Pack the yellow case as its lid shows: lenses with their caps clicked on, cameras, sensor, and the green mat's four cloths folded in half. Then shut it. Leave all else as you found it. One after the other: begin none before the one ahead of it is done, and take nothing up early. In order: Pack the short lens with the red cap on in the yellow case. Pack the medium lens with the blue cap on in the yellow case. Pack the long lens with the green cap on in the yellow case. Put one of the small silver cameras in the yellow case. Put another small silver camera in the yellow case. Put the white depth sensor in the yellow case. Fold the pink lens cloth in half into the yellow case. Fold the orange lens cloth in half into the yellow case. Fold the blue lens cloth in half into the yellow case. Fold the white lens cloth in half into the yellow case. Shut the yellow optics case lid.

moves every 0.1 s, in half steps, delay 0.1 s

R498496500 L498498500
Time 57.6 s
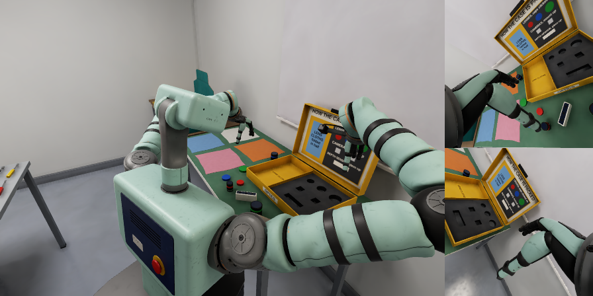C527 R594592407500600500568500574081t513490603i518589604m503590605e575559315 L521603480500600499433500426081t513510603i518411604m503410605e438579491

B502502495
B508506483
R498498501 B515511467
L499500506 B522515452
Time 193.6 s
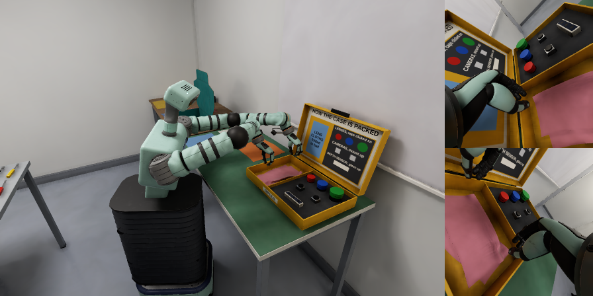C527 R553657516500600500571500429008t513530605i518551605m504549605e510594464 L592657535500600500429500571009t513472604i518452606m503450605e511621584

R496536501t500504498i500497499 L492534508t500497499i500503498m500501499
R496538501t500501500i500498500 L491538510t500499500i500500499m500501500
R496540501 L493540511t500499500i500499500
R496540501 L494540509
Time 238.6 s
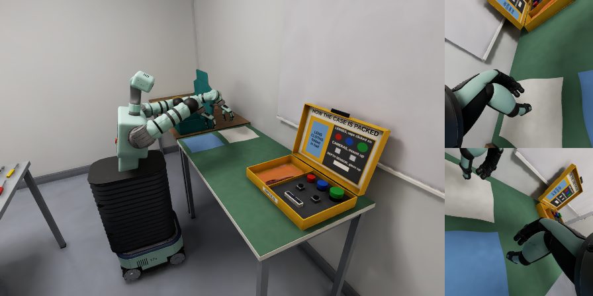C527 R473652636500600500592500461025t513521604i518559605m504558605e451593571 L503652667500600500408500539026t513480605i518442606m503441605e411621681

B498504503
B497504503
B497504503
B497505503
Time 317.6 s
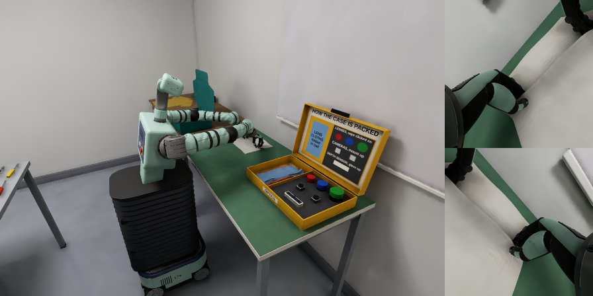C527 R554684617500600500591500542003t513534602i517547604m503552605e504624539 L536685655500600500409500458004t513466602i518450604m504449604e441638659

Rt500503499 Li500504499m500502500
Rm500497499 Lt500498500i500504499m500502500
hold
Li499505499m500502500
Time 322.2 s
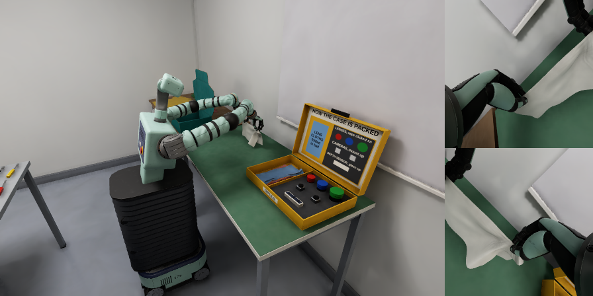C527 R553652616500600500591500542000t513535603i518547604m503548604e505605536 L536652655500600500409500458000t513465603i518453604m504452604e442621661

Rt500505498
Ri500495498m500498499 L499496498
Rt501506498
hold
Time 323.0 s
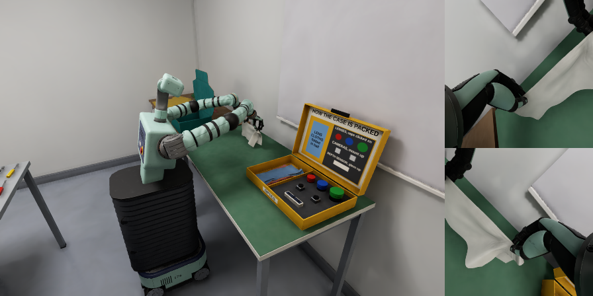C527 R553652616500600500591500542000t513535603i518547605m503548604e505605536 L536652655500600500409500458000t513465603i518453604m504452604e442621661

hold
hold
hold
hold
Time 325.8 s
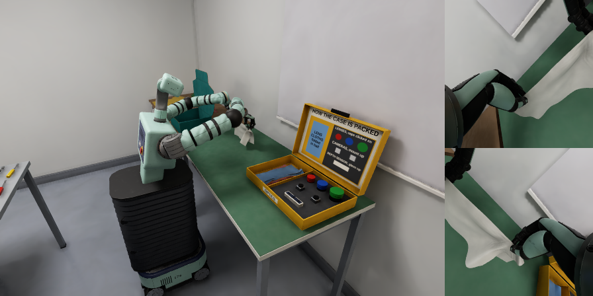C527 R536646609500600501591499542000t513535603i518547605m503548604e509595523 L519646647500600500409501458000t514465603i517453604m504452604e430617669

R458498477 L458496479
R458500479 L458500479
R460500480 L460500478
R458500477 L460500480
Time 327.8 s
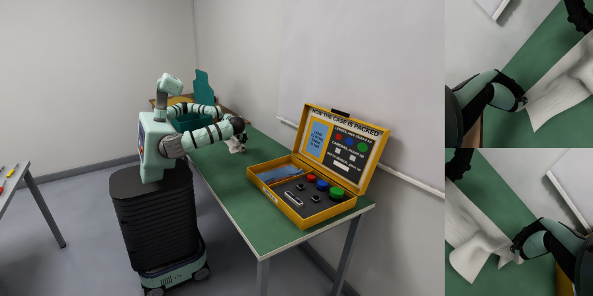C527 R526670604499600500591500542000t513535603i518547605m503548604e512605522 L508670642499600500409499458000t514465603i517453604m504452604e423627671

R530522511 L532522512
R532524512 L532522514
R532522514 L532520514
R532520514 L532520514
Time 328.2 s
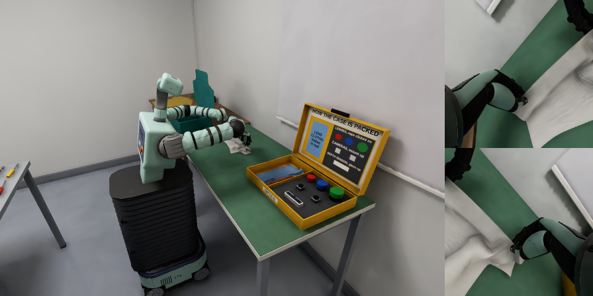C527 R534676608499600500591501542000t513535603i518547605m503548604e511612525 L517677646499600500409499458000t514465603i517453604m504452604e428632668

R532518514 L534518514
R534516512 L534516514
R534514512 L534512514
R532510514 L532510514
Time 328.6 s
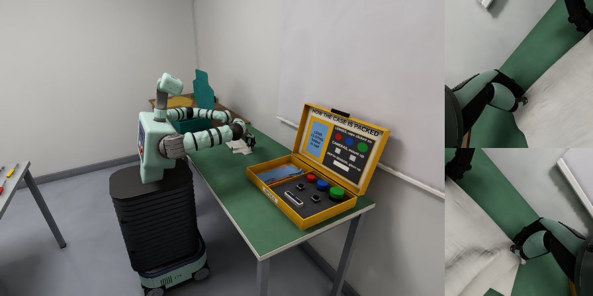C527 R541681611499600500591501542000t513535603i518547605m503548604e510616528 L523681649499600500409499458000t514465603i517453604m504452604e432634666

R530508511 L530508511
R524508510 L525504508
R517504506 L519502507
R512500503 L512500503
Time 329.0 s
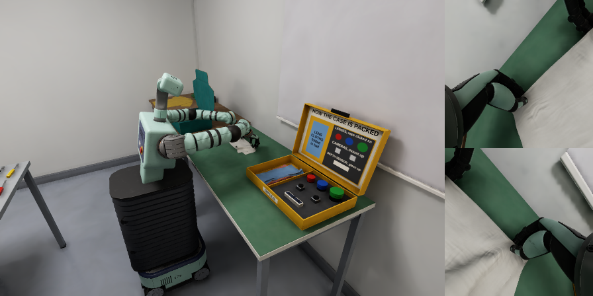C527 R548684614499600500591501542000t513535603i518547605m503548604e507621534 L531684652499600500409499458000t514465603i517453604m504452604e437636662

R506498501 L506498501
R500498498
hold
hold
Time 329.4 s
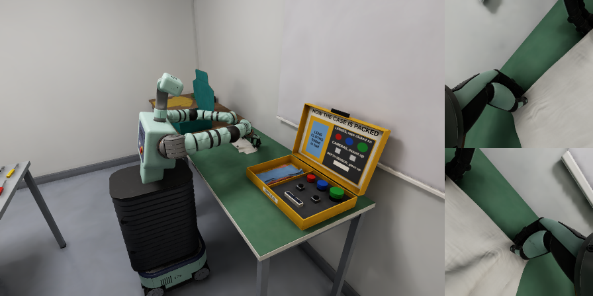C527 R550684615500600500591500542000t513535603i518547605m503548604e507622535 L532684653500600500409500458000t514465603i517453604m504452604e438637661

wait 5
Rt500504499i499496499m500499500
Rt500496500i500502500m500504501 L500496498
Rt499488501i500509500m500509501
R499496498t499486502i500511501m500510501 L499496498
Rt500489501i500509501
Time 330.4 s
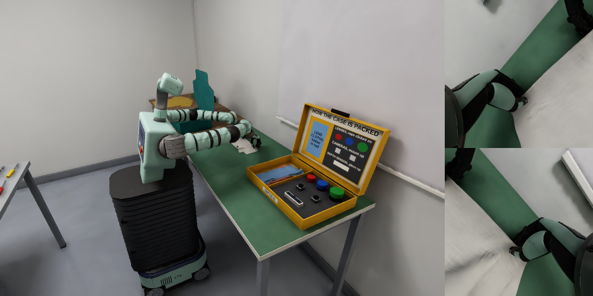C527 R550684615500600500591500542012t513528604i518552605m503554605e507622535 L532684653500600500409500458000t514465603i517453604m504452604e438637661

hold
Rt500496500
Rt500498500
Rt500499500
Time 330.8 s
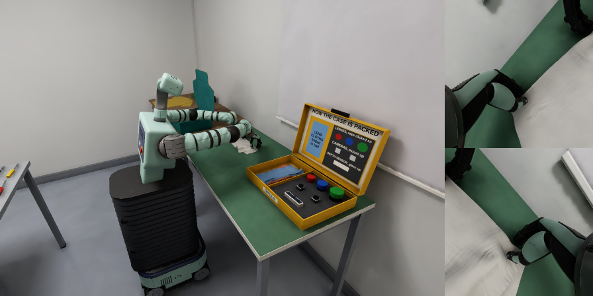C527 R550684615500600500591500542026t513520604i518558606m503558606e507622535 L532684653500600500409500458000t514465603i517453604m504452604e438637661

hold
R497494495
hold
R499490498
R497486497
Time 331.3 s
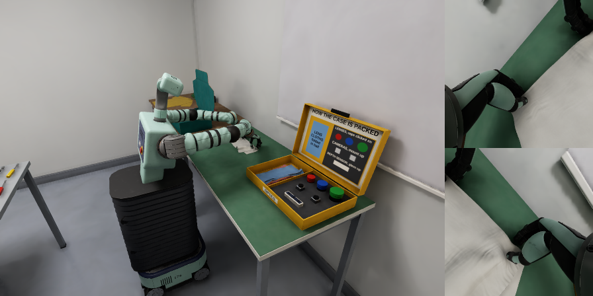C527 R550684615500600500591500542026t513520604i518558606m503558606e507622535 L532684653500600500409500458000t514465603i517453604m504452604e438637661

R495480495
R493474494
R487472493
R482470489e509490488
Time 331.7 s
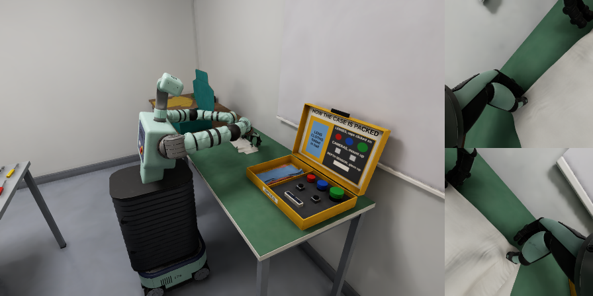C527 R549680615500600500591500542026t513520604i518558606m503558606e507619534 L532684653500600500409500458000t514465603i517453604m504452604e438637661

R477472486
R471476483
R468480480
R466486477
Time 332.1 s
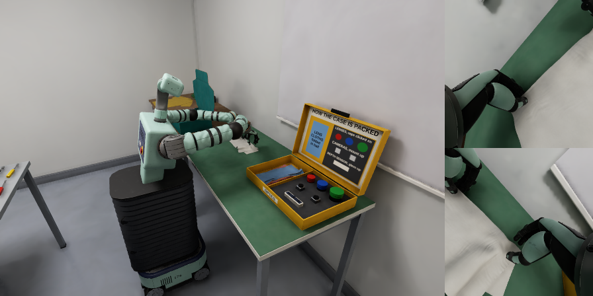C527 R544675612500600501591500542026t513520604i518558606m503558606e510615529 L532684653500600500409500458000t514465603i517453604m504452604e438637661

R466490479
R467494482
R471496483
R477498484
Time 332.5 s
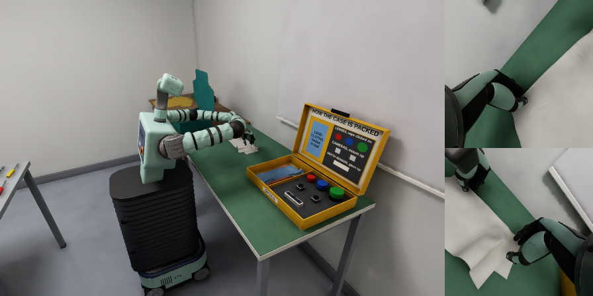C527 R537673608500600501591500542026t513520604i518558606m503558606e512611525 L532684653500600500409500458000t514465603i517453604m504452604e438637661

R486498488
R493496494
hold
hold
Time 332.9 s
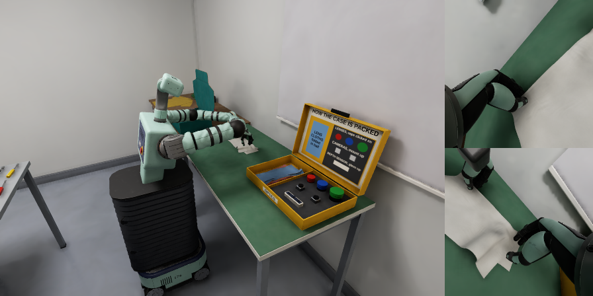C527 R534673606500600500591500542026t513520604i518558606m503558606e512610523 L532684653500600500409500458000t514465603i517453604m504452604e438637661

hold
hold
hold
R500496500
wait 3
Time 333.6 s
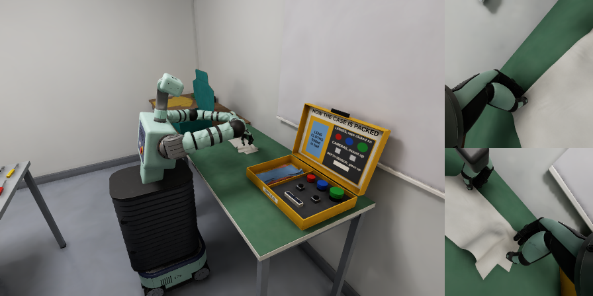C527 R534673607500600500591500542026t513520604i518558606m503558606e512610524 L532684653500600500409500458000t514465603i517453604m504452604e438637661

R499500498500502500500t500495500i500506500m500506500
R500502498500506500500t500494500
R502506500500510500500
R504508501500514500500
R508512502500520500500
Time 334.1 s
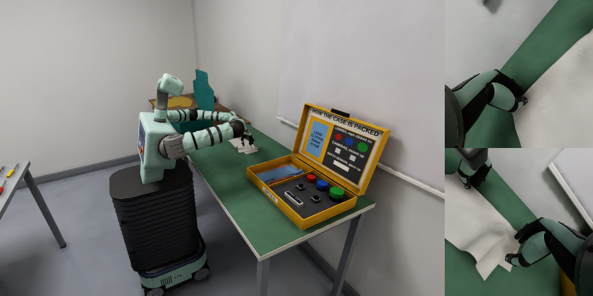C527 R535674607500600500592500538036t513515604i518564606m503564606e512611525 L532684653500600500409500458000t514465603i517453604m504452604e438637661

R508516502500522500500
R508518502500522498500
R506518501500518498500
R504518499500512500500
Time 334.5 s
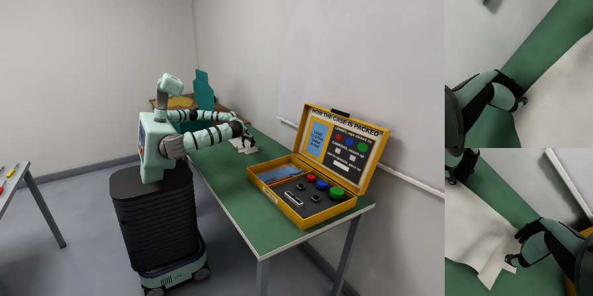C527 R537678608500600500597500523038t513514604i518564606m503564606e510613530 L532684653500600500409500458000t514465603i517453604m504452604e438637661

R502516499500506500500
R499512498
R499506498
R499504498
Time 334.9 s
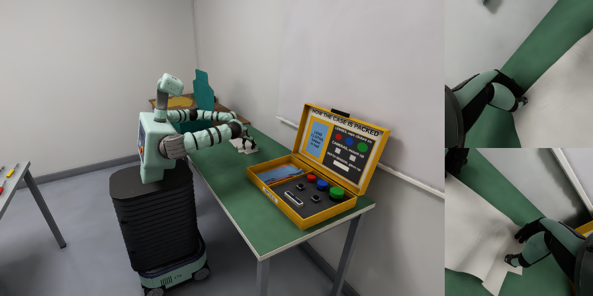C527 R538683608500600500598500518038t513514604i518564606m503564606e508616532 L532684653500600500409500458000t514465603i517453604m504452604e438637661

R499504498
R499502496
R499500496
R499500498
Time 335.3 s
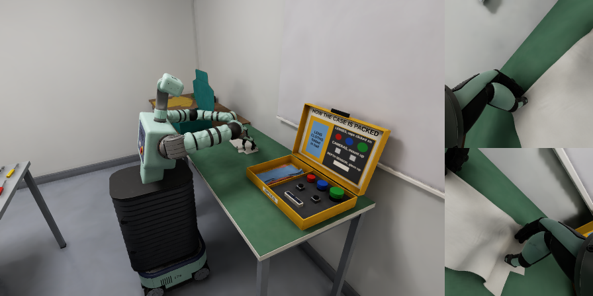C527 R538684608500600500598500518038t513514604i518564606m503564605e508617532 L532684653500600500409500458000t514465603i517453604m504452604e438637661

R499500498
Rm500501500
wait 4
R499498496
R501498496m501501500
R505498497500496500500
R507498496500494500500i500501499
R510498494502494500500t500500501
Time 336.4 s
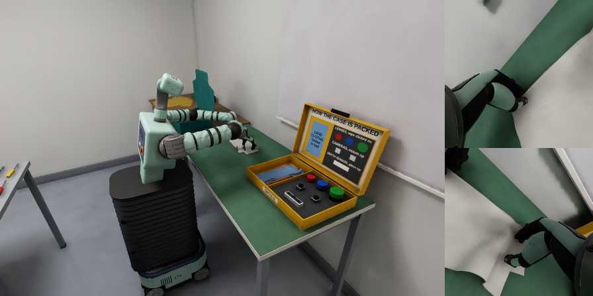C527 R538684608500600500598500519038t513514604i518564605m504564605e509617532 L532684653500600500409500458000t514465603i517453604m504452604e438637661

R512498495502492500500t500501501
R511498497500492500500m499501501
R511498497500492500500i500500501
R512498495500492500500
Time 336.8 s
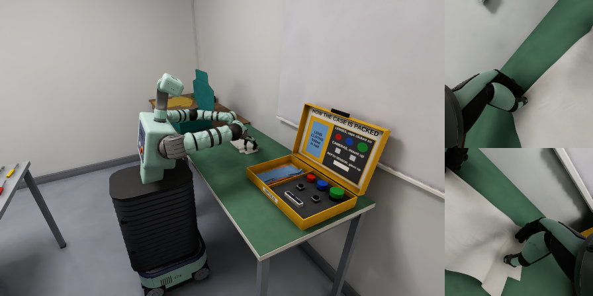C527 R541684608500600500597500525039t513513605i518565605m504564605e510617530 L532684653500600500409500458000t514465603i517453604m504452604e438637661

R514498495500492498500
R514500495500492498500t499502499
R512500495500492500500
R511498497500492500500m500502500
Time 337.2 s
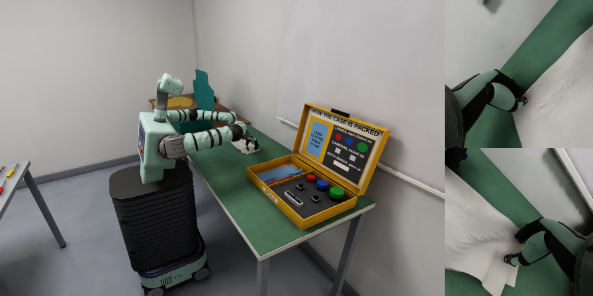C527 R544684607500600500595500531038t513514605i518565606m503564605e511618528 L532684653500600500409500458000t514465603i517453604m504452604e438637661

R511498497502492500500
R510498494502494500500m500503501
R509498496500494500500t500499500m500503501
R507498498
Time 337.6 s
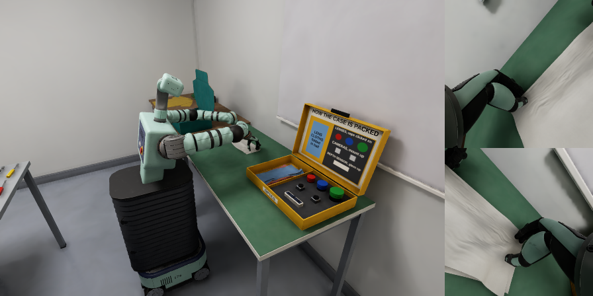C527 R546684607500600500593500536037t512515604i518565606m504564605e511619527 L532684653500600500409500458000t514465603i517453604m504452604e438637661

R503498497500498500500
hold
hold
R499488498t500503500i500497500m500498500
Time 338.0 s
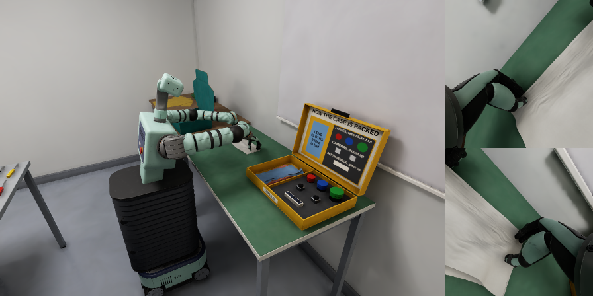C527 R547684607500600500593500537038t513514604i518565606m504565605e511619527 L532684653500600500409500458000t514465603i517453604m504452604e438637661

R500480498t500505500i500494500m500495500
R503476503500500502500
R506478508499500504500t500501500i500498500m500498500
R513484514499500504500t501511498i500493498m500497499
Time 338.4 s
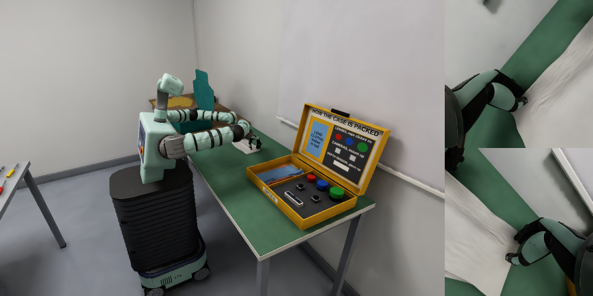C527 R548681607499600499593501537029t513518604i518559606m504560605e511617528 L532684653500600500409500458000t514465603i517453604m504452604e438637661

R522490520499500504500t500501500i500499500m500498500
R523494522499500504500t500505499i500496499m500497499
R520500519499500504500t500497501i500502501m500500501
R513506514
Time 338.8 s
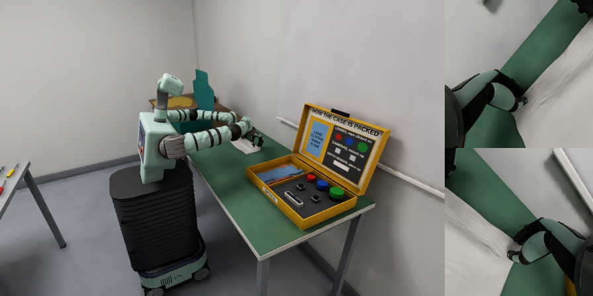C527 R552679611496600498593505537022t513522604i518556605m504558605e508619533 L532684653500600500409500458000t514465603i517453604m504452604e438637661

R507512506
R502514500t500499500
R499514498
R497510495
